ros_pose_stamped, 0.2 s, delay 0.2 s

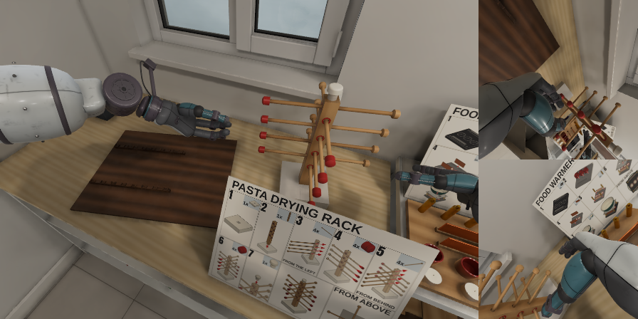R 655 -281 237, 45 81 -38, 67 -58 -46, 119, tips 22 -13 152, 30 130 154, 6 130 155. L 653 208 281, 13 -99 0, -34 -5 94, 25, tips 21 -35 153, 33 -80 154, 9 -81 154. Base. Head 17 48. Camera 189 23 686, 64 19 -74, 29 -96 0
right_pose: {position: {x: 0.6546, y: -0.2815, z: 0.2366}, orientation: {x: -0.799, y: -0.225, z: -0.391, w: 0.396}}
right_gripper: {position: 0.1190}
right_thumb: {thumb_x: 0.0217, thumb_y: -0.0134, thumb_z: 0.1516}
right_index: {index_x: 0.0298, index_y: 0.1297, index_z: 0.1535}
right_middle: {middle_x: 0.0060, middle_y: 0.1301, middle_z: 0.1547}
left_pose: {position: {x: 0.6526, y: 0.2075, z: 0.2813}, orientation: {x: 0.704, y: -0.079, z: 0.168, w: 0.686}}
left_gripper: {position: 0.0245}
left_thumb: {thumb_x: 0.0212, thumb_y: -0.0352, thumb_z: 0.1531}
left_index: {index_x: 0.0335, index_y: -0.0797, index_z: 0.1544}
left_middle: {middle_x: 0.0087, middle_y: -0.0806, middle_z: 0.1541}
base: {forward: 0.0000, left: 0.0000, turn_left: 0.000}
head: {pan: 0.291, tilt: 0.835}

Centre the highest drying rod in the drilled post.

finished: true
